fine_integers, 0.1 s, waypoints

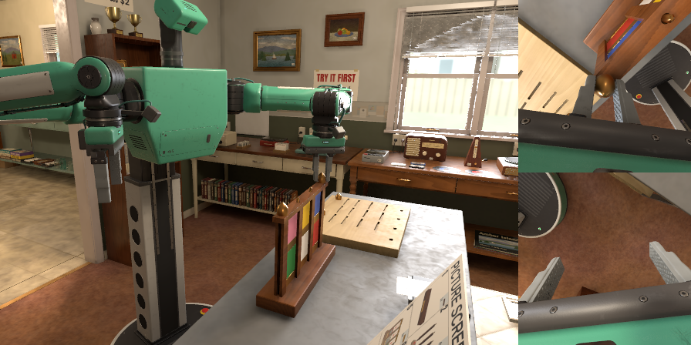R 436 -412 321, 0 0 -100, 82 -58 0, 110. L 553 157 255, 0 0 -100, -68 -73 0, 24. Base. Camera 1106 -704 527, -66 71 -25, 73 68 1
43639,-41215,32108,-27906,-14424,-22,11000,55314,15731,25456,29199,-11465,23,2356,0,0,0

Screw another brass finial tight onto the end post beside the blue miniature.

43635,-41098,32026,-27859,-14462,18,11000,55250,15749,25325,21060,-23248,-9,0,-3,5,-1
